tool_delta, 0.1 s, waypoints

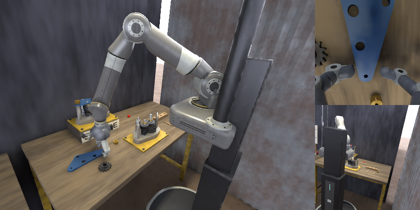R -268 571 658, -3 100 4, -64 -5 77, 47, tips 0 -36 158, 30 124 157, 0 34 160, -30 124 157. Base. Camera 589, 3 37 93, 100 -9 0

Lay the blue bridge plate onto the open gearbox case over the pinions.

R500500508500500500499t500500501i500500499m500500500r500500500 B500500500
